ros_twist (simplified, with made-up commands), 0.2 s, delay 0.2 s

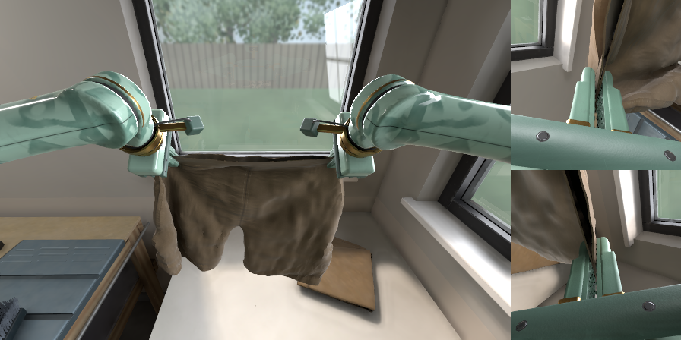R 516 -173 575, 71 -1 -71, 71 0 71, 4. L 512 183 582, 72 1 -70, -70 1 -72, 4. Base. Head 0 30. Camera 104 0 792, 86 0 -50, 0 -100 0

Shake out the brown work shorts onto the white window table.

right_twist: {linear: {x: 0.000, y: 0.000, z: 0.000}, angular: {x: 0.00, y: 0.00, z: 0.00}}
right_gripper: {position: 0.006}
left_twist: {linear: {x: 0.000, y: 0.000, z: 0.000}, angular: {x: 0.00, y: 0.00, z: 0.00}}
left_gripper: {position: 0.000}
cmd_vel: {linear: {x: 0.000, y: 0.000}, angular: {z: 0.00}}
head: {pan: 0.00, tilt: 0.00}
